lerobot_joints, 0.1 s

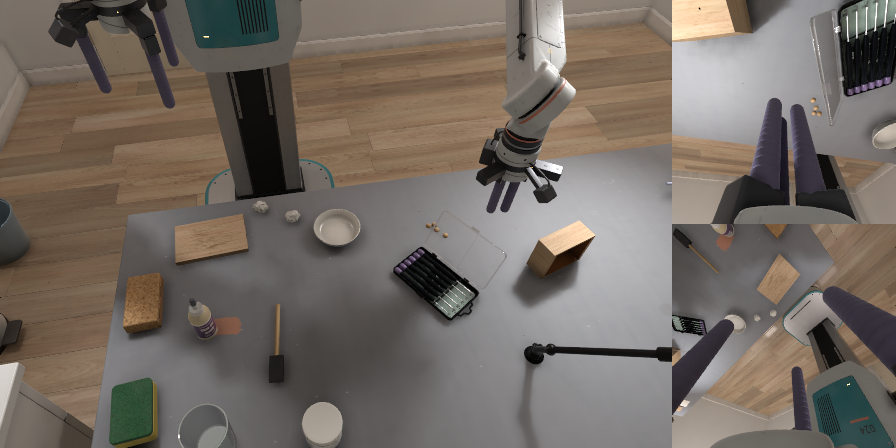R joints 154 31 50 106 110 99 -160, 499 -122 381, 0 0 -100, 0 -100 0, 116. L joints 130 56 33 87 -43 -83 65, 628 462 120, 0 0 -100, 41 -91 0, 14. Torso joints 657. Camera 1164 67 787, -63 9 -77, 17 99 -2
{"right_j1.pos": 154.3, "right_j2.pos": 31.4, "right_j3.pos": 50.0, "right_j4.pos": 105.5, "right_j5.pos": 109.7, "right_j6.pos": 99.3, "right_j7.pos": -159.6, "right_grip.pos": 100, "left_j1.pos": 129.5, "left_j2.pos": 55.6, "left_j3.pos": 33.2, "left_j4.pos": 87.1, "left_j5.pos": -42.6, "left_j6.pos": -83.3, "left_j7.pos": 64.7, "left_grip.pos": 12, "t1.pos": 656.6}

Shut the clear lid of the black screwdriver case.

{"right_j1.pos": 154.3, "right_j2.pos": 31.4, "right_j3.pos": 50.0, "right_j4.pos": 105.5, "right_j5.pos": 109.7, "right_j6.pos": 99.3, "right_j7.pos": -159.5, "right_grip.pos": 100, "left_j1.pos": 129.0, "left_j2.pos": 55.6, "left_j3.pos": 33.0, "left_j4.pos": 87.1, "left_j5.pos": -42.9, "left_j6.pos": -82.2, "left_j7.pos": 64.8, "left_grip.pos": 12, "t1.pos": 656.7}
